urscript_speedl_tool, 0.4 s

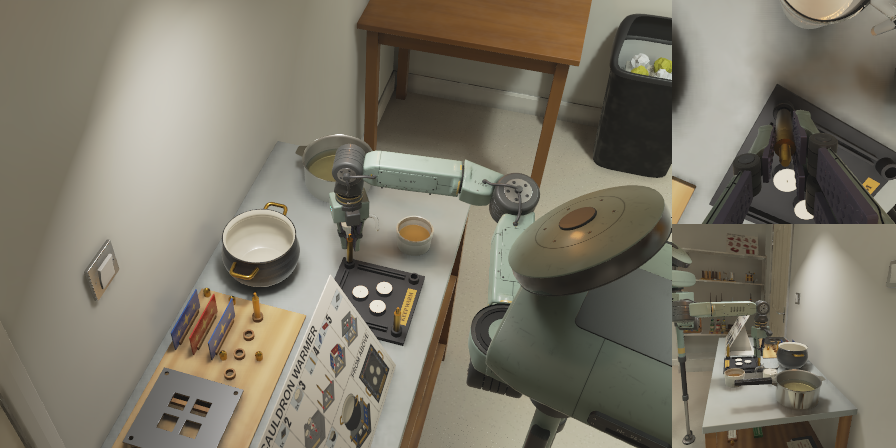R 23 1404 1294, 1 100 0, 98 -1 21, 14. Base. Camera 1506, 0 72 69, 100 1 0

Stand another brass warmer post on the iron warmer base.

speedl(in_tool([0.000, -0.001, 0.024, 0.00, 0.00, 0.00]), a=5)
rq_move(237)
set_base([0.000, 0.000, 0.000])
